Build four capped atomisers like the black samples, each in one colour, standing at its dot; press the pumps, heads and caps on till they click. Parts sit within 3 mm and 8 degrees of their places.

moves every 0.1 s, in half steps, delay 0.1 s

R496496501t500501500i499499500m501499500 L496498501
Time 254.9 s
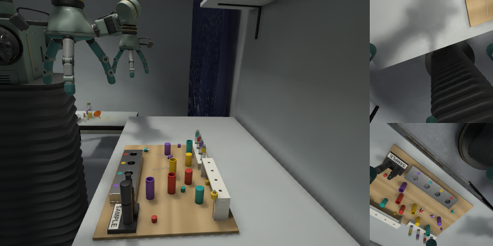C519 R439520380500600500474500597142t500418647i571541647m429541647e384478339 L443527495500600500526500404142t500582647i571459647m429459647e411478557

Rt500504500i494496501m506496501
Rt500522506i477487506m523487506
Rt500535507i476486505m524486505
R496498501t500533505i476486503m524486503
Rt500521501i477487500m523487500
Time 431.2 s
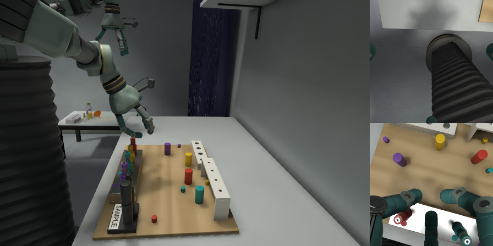C519 R470561415542589517486525404027t500478647i519511646m481511646e432486338 L424508507500600500561500421142t500582647i571459647m429459647e371458552

R445506551485536566500
R448504550482534560500
R458500542483528550500
R468498529486520535500
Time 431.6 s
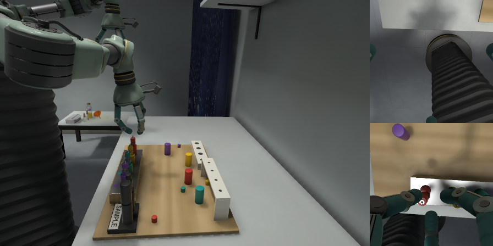C519 R462563422512599505462510408027t500478647i519511646m481511646e439504349 L424508507500600500561500421142t500582647i571459647m429459647e371458552

R480496516491512521500
R488498507
R494498500497502503500
hold
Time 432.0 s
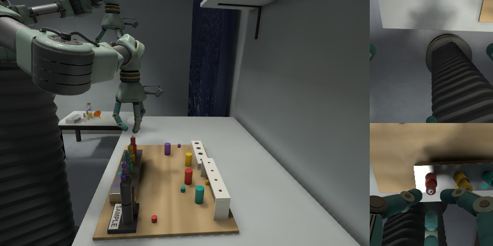C519 R459563425500600500455500411027t500478647i519511646m481511646e444508356 L424508507500600500561500421142t500582647i571459647m429459647e371458552

hold
hold
Rt500505500i497498500m504498500
R496502501t500512500i491494500m510495500
R496506501t500509496i488493495m512493495
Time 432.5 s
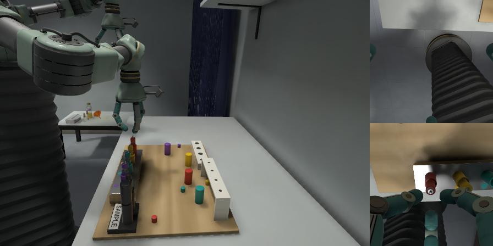C519 R459563425500600499455499411023t500481647i517510646m483510646e444508357 L424508507500600500561500421142t500582647i571459647m429459647e371458552

R496508501t500502500i498499500m502499500
R498510501t500502500i498499500m502499500
R498510501t500513495i486492492m514492492
R498510501t500502501i499500501m501499501
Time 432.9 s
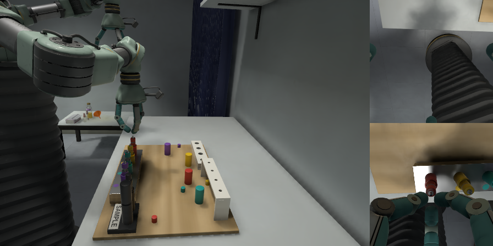C519 R459565425500600499455500411008t500488646i511506645m490506645e444509357 L424508507500600500561500421142t500582647i571459647m429459647e371458552

R496510501t500506497i492496496m508495496
R496510501t500499501i501501501m499500501
R496510501t500502499i497499499m503498499
R498512501t500500501i500500501m501500500
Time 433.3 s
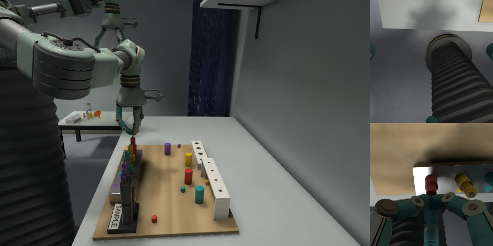C519 R459567425500600499455499411001t500491645i507504644m493504645e444510357 L424508507500600500561500421142t500582647i571459647m429459647e371458552

R498512501t500501499i498499499m502499499
R498512501t500502499m503499499
R496512501t500498501i502501502m498501502
R496510501
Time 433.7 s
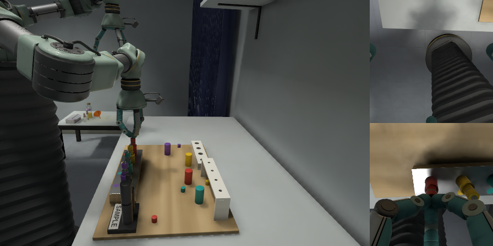C519 R459569425500600499455499411000t500491645i507504644m494504645e443511357 L424508507500600500561500421142t500582647i571459647m429459647e371458552

R496512500i502501501m499501501
R496514500t500503499i497498498m503498498
R497516499t500500501i501501501m498502501
R497520499m497503502
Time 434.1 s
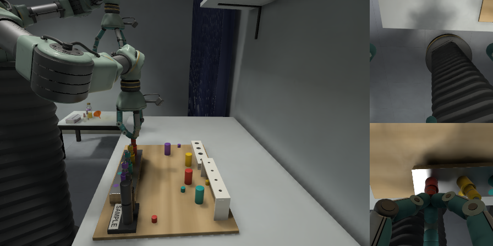C519 R459570425501600500455500411001t500490646i508504645m494503644e443512357 L424508507500600500561500421142t500582647i571459647m429459647e371458552

R497522499t500499500i502502503m496503503
R496524500t500499500i503502503m496503503
R496526500m495503503
Ri504503504m495504504
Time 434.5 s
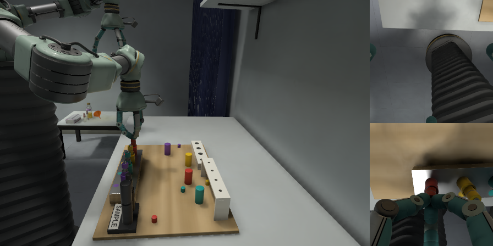C519 R459570425501600500455500411001t500490646i507504645m493504644e443512357 L424508507500600500561500421142t500582647i571459647m429459647e371458552

R500500500500500500500i505503504
R498500501i506503505m494504505
Rm494505505
Ri507502504m493504505
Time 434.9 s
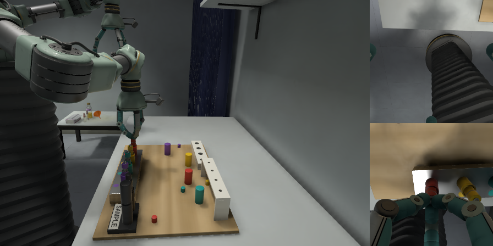C519 R459570426501600500455500411002t500490646i506505646m493505646e443512357 L424508507500600500561500421142t500582647i571459647m429459647e371458552

Ri507502504
Ri503500501
Ri498499498m493504504
R496502500498500501500t500491500i504503497m484509503
